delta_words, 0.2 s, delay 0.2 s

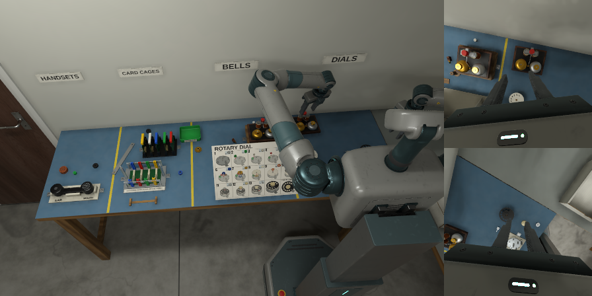R 822 1193 924, 0 100 0, 41 0 -91, 36. L 424 1207 1096, -9 98 20, 91 0 41, 60. Base. Camera 1421, -2 81 58, 100 2 0

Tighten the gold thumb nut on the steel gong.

R right 0 L left 2 up 5 near 5 tipaway 0 B500500500
